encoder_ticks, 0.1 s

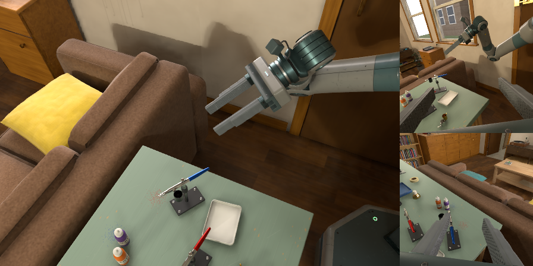R joints 20 49 14 141 -141 100 41, 564 -461 257, 85 -14 -50, -23 -96 -12, 65. L joints 59 39 -41 109 122 -66 138, 536 35 312, -16 -95 -28, -99 17 -2, 128. Torso joints 670. Camera 798 -36 841, -25 -55 -80, -88 47 -5
2280,2606,2210,3656,444,3182,2519,65,2724,2495,1587,3283,3439,1301,3620,128,670

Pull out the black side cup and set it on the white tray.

2465,2600,1960,3602,372,3320,2684,54,2723,2496,1587,3284,3440,1301,3619,128,670
